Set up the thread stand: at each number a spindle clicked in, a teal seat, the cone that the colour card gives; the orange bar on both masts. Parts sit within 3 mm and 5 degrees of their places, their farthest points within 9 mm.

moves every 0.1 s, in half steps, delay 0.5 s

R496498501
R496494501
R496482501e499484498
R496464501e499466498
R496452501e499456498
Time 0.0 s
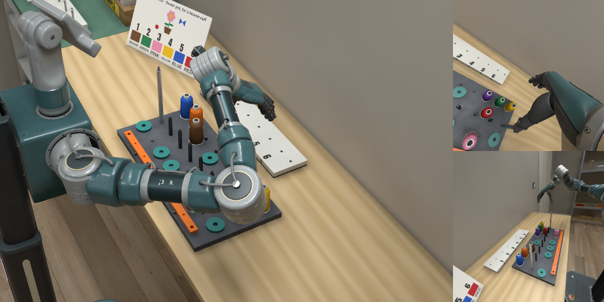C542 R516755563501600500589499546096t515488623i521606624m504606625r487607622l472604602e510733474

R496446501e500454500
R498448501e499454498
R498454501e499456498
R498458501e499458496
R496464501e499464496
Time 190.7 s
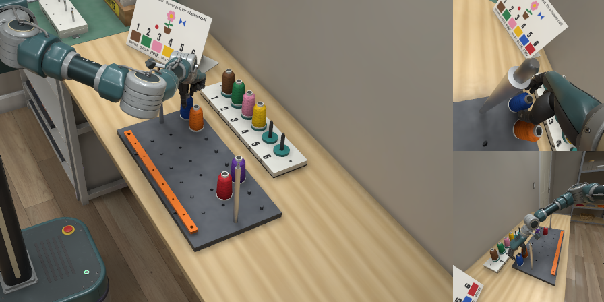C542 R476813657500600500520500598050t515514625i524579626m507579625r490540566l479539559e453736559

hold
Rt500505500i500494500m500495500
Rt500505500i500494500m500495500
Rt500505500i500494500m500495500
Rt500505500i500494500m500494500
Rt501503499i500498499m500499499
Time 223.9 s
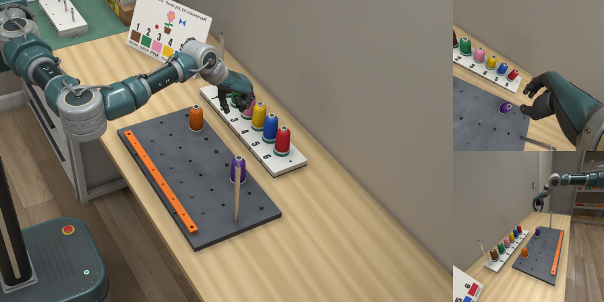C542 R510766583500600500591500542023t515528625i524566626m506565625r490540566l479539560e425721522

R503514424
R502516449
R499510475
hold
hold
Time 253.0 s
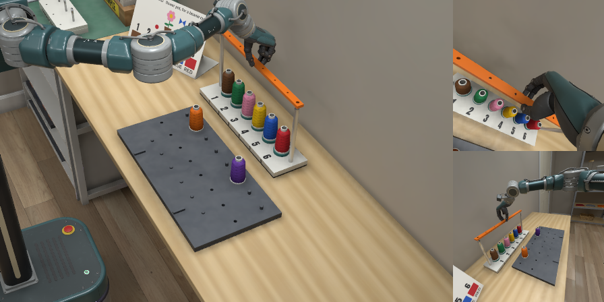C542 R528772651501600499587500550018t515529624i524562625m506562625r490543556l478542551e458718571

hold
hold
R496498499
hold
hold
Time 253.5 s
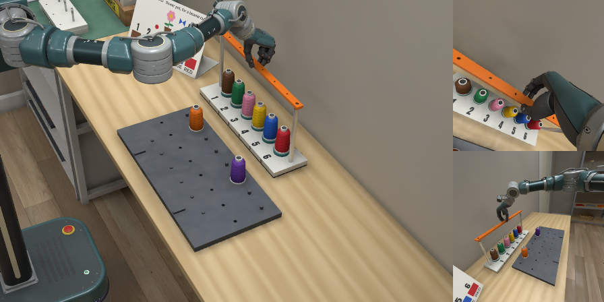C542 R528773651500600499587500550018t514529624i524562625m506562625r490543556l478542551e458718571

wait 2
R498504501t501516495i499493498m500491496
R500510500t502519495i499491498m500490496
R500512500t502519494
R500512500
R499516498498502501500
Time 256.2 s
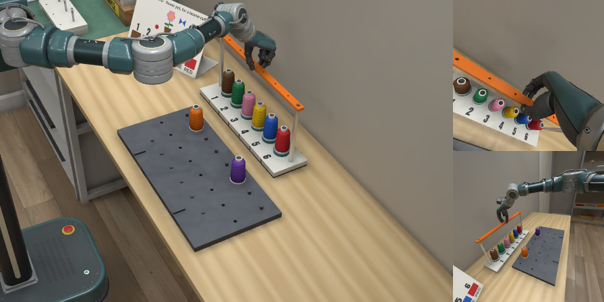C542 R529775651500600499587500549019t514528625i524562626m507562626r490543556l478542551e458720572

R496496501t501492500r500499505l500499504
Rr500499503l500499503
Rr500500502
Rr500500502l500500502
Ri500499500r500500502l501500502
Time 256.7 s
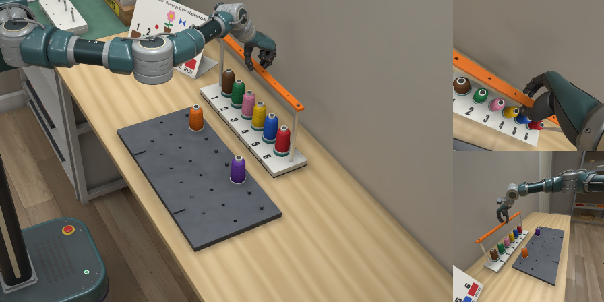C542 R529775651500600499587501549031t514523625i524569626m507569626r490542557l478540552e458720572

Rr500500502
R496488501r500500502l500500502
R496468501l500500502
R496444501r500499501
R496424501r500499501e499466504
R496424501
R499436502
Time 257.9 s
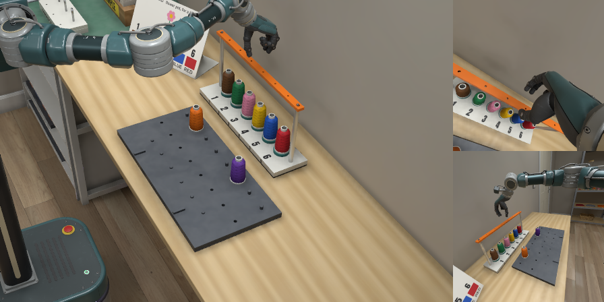C542 R529760651500600499587500549044t515517625i524576626m507577626r490540566l479539559e458713572

hold
hold
hold
hold
hold
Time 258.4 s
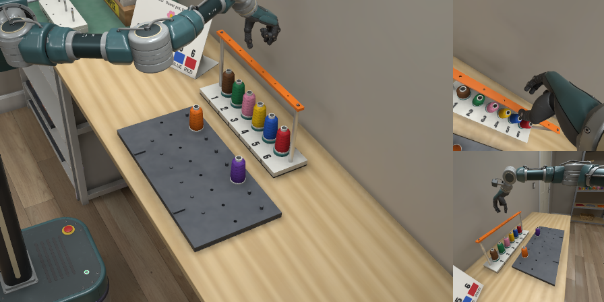C542 R529755651500600499587501549044t515517625i524576626m507577626r490540566l479539559e458712573

hold
hold
hold
hold
hold
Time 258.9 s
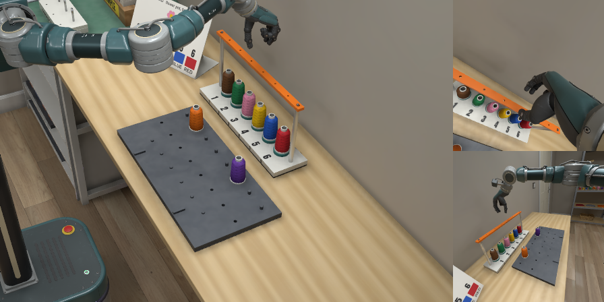C542 R529755651500600499587501549044t515517625i524576626m507577626r490540566l479539559e458712573

done
